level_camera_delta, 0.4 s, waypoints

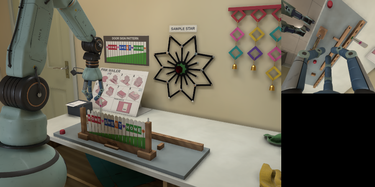R -237 306 1184, -8 100 6, 57 -1 82, 18, tips 0 -17 146, 15 8 147, -15 9 147. Base. Camera 522, 0 24 97, 100 2 0

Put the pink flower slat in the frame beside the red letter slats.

R521517643518500529499t500499500i500500500m500500499 B500500500
